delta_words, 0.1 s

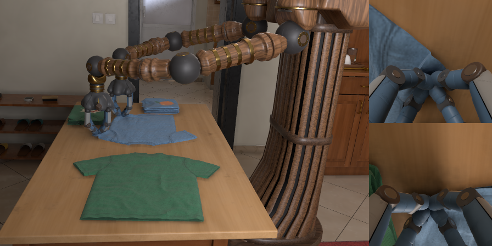R -278 571 1734, 0 100 0, 74 0 -67, 4, tips 0 -13 173, 9 -2 171, 2 10 172, -11 -3 172. L -339 571 1481, -1 100 0, -50 0 -87, 5, tips 0 14 173, 6 2 169, 1 -11 172, -8 -1 171. Base. Camera 584, 2 33 94, 100 -5 0

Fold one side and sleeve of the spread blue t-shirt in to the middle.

R right 2 down 3 near 1 tipaway 0 close 4t500511494i484502490m498482488r518503489 L right 2 down 3 near 1 tipaway 0 close 5t500489494i488498492m499518488r516501489 B500500500
